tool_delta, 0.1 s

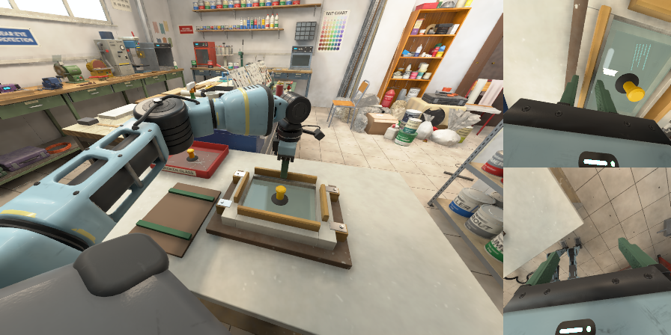R 463 230 -36, 0 100 0, 82 0 -57, 110. L 111 339 450, 1 100 -1, -27 0 -96, 32. Base. Camera 427, 0 59 81, 100 0 0

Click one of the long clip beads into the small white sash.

R500500500 L500500504500500500499
